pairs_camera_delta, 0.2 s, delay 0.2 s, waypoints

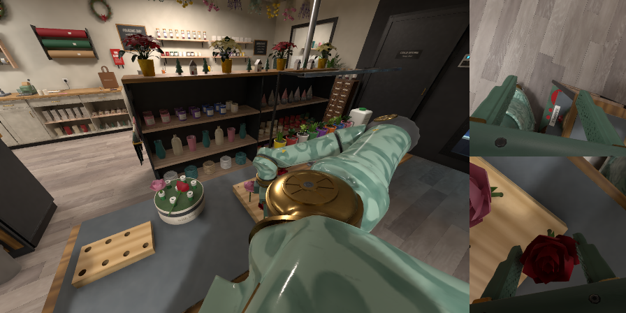R 124 192 605, 10 85 52, -19 53 -83, 59. L -398 342 -7, -29 90 33, -56 -44 70, 71. Base. Head -66 32. Camera 618, 0 -84 -54

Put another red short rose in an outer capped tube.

R: position x=-1 y=-22 z=-13 rotation rx=-0.3 ry=+0.0 rz=+0.1 grip=-2 | L: position x=+0 y=+0 z=+0 rotation rx=-0.7 ry=+0.4 rz=-0.3 | base forward=+0 left=+0 turn_left=+0.0 | head pan=+0.1 tilt=+0.0
